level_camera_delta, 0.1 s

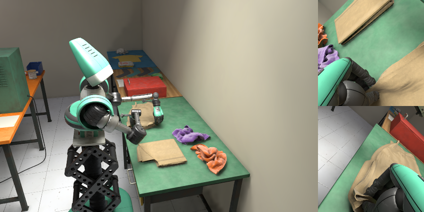R -203 1006 1727, -4 99 12, -24 -12 96, 0, tips 15 30 123, 21 45 124, 3 46 125, -13 47 122, -28 49 110. L -13 1005 1777, -3 100 7, -24 -8 97, 0, tips 16 -38 124, 22 -54 126, 2 -53 126, -13 -47 121, -28 -49 109. Base. Camera 1841, 0 43 90, 100 -1 0

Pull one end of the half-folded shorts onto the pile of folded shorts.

R501486495500500500499t504533485i498483491m503491495r500500500l500500500 L501486497500500500500t504465481i497522489m502512494r500500500l500500500 B500500500
